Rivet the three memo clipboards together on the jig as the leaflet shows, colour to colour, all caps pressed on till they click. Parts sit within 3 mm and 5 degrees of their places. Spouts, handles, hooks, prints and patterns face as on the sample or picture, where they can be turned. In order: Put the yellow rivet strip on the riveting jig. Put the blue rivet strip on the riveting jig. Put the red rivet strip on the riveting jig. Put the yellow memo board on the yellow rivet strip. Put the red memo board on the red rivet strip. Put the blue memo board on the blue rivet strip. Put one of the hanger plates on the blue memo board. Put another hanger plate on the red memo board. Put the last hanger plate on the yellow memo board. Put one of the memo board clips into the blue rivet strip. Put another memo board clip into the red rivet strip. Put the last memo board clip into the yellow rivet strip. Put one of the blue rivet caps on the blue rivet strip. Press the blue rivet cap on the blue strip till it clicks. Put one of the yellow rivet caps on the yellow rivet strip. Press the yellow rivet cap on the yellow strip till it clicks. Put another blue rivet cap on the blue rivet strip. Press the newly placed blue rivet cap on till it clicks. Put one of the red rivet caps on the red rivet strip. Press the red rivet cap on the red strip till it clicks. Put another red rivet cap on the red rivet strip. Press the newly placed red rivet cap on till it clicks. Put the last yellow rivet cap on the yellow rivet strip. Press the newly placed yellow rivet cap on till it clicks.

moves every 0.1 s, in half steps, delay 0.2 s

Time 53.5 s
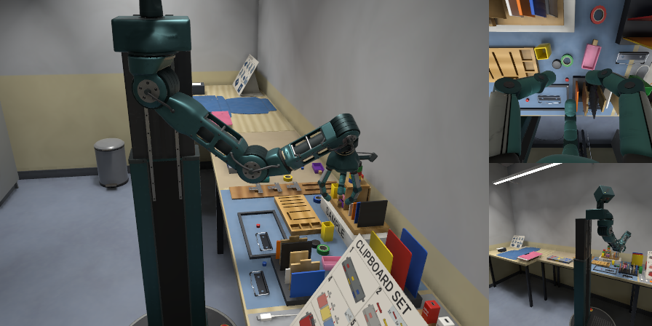C523 R576640502500600500466500406048t500468652i528516652m472516652e512612496

B554500500
B548500501
B541500501
B533500500
B524500500
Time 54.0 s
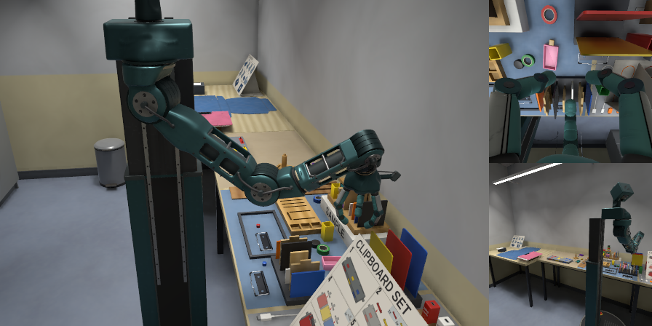C523 R580640477500600500466500406048t500468652i528516652m472516652e517612469

B515500500
B507500500
hold
hold
hold
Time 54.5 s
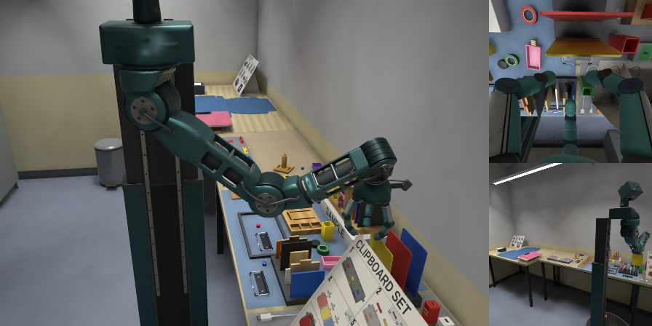C523 R582640469500600500466500406048t500468652i528516652m472516652e518612462

hold
hold
hold
hold
hold
